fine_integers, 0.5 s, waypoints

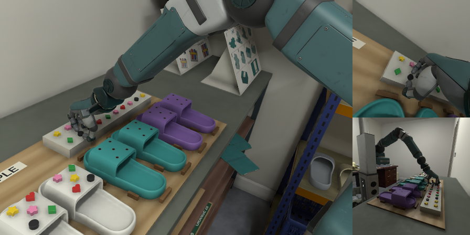R 160 -685 32, 4 -2 -100, 6 -100 2, 14, tips 17 27 106, 17 67 108, 6 44 74. Base. Camera 496 -75 518, -66 -57 -50, -71 68 16
15980,-68496,3184,31218,1015,674,1361,1699,2690,10623,1718,6735,10767,621,4368,7435,0,0,0

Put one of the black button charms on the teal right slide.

16085,-68559,2854,31215,1003,655,431,1799,3190,10623,1809,5812,10764,620,4370,7448,-6,0,4
